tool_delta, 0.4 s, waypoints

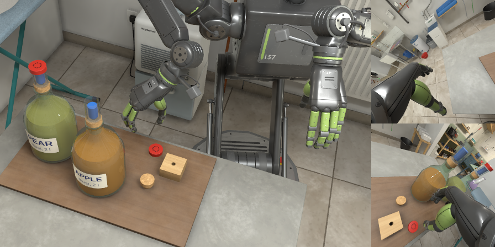R -44 867 766, -1 100 0, -93 -1 -36, 57, tips 15 10 125, 24 82 125, 6 82 125, -10 40 66, -21 39 59. L 321 707 648, 0 100 0, 1 0 100, 96, tips 15 12 123, 21 -106 124, 4 -106 125, -13 -107 122, -28 -104 102. Camera 1033, 5 75 66, 100 -7 0

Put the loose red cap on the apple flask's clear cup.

R488464622500500524499t500501500i500500500m500501500r500501500l500500500 L500500500
